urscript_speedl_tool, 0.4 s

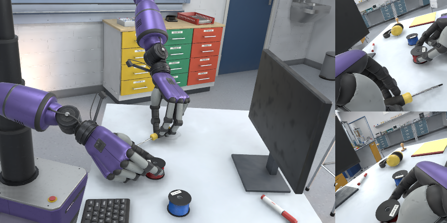R 11 681 964, 81 53 24, 34 -10 -93, 33, tips 26 41 217, 26 123 219, 11 79 109, -18 75 98, -39 73 89. L 29 674 1206, -11 95 -30, -65 16 74, 24, tips 27 -55 217, 41 -103 219, 11 -107 219, -18 -74 98, -39 -73 89. Camera 722, 4 44 90, 100 -8 0

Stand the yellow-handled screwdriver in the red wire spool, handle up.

speedl(in_tool([0.000, 0.000, 0.000, 0.00, 0.00, 0.00]), a=5) # right
rq_move(227) # right
set_thumb([0.000, 0.000, 0.000]) # right
set_index([0.000, 0.000, 0.000]) # right
set_middle([0.000, 0.000, 0.000]) # right
set_ring([0.000, 0.000, 0.000]) # right
set_little([0.000, 0.000, 0.000]) # right
speedl(in_tool([0.043, -0.079, -0.093, 0.14, -0.24, 0.37]), a=5) # left
rq_move(241) # left
set_thumb([0.000, 0.000, -0.001]) # left
set_index([0.001, 0.000, -0.001]) # left
set_middle([0.000, 0.000, -0.001]) # left
set_ring([0.001, -0.004, -0.001]) # left
set_little([0.000, 0.000, 0.000]) # left
